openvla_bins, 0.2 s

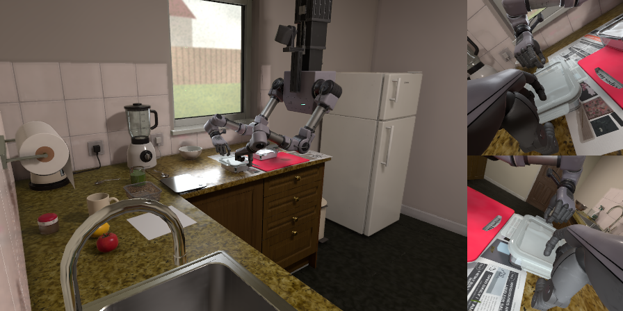R -51 7 1879, 18 98 12, 40 4 -91, 24, tips 16 20 108, 23 74 109, 5 43 75, -11 40 66, -27 38 59. L 58 50 1727, -6 88 48, 68 39 -62, 24, tips 16 -20 108, 23 -74 109, 5 -44 74, -11 -40 66, -27 -38 60. Base. Camera 570, 0 -96 -27

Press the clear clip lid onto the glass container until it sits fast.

128 130 128 125 127 135 67 128 128 128 128 128 128 128 128 128 128 128 128 128 128 128 128 130 129 123 125 134 66 128 128 128 128 128 128 128 128 128 128 128 128 128 128 128 128 128 128
